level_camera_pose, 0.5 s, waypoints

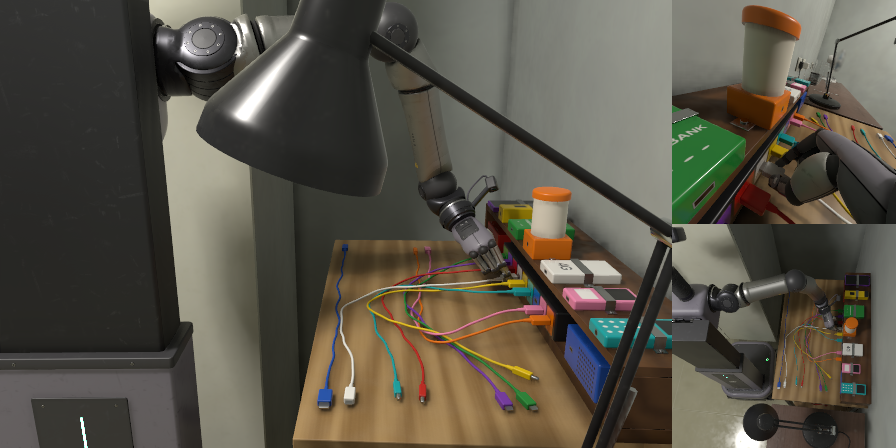R 287 347 892, 58 81 -10, -9 -5 -99, 2, tips 10 31 103, 13 53 106, 5 38 53, -9 36 47. Base. Camera 392, 0 28 96, 100 1 0
R572587473558581490491495401002t500500500i500500500m500500500r500500500 B500500500

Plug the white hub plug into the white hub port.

R572586473558581493491498400000t511533481i509461477r500499500
